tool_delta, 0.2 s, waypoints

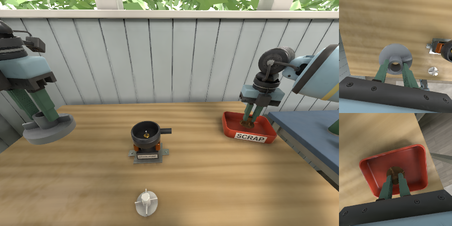R 308 287 388, 0 100 1, 96 1 -27, 16. L -291 164 236, -1 100 0, 99 1 -12, 35. Base. Camera 349, 0 56 83, 100 0 0

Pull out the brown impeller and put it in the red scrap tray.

R500499521500500500484 L500500500500500500465
